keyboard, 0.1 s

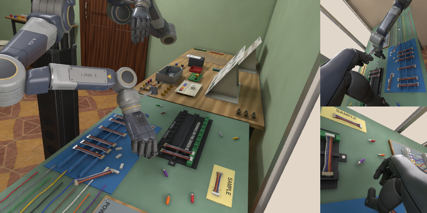R 3 446 563, 1 100 -1, 63 -2 -78, 10, tips 17 29 107, 18 65 108, 6 43 74, -10 40 66, -21 39 60. L -81 172 934, 1 97 -26, -6 26 96, 96, tips 15 12 123, 21 -106 124, 4 -106 125, -13 -107 122, -28 -104 102. Base. Camera 490, 5 44 90, 99 -12 0

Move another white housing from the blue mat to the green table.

R> a17 f3 s8 q7 x1
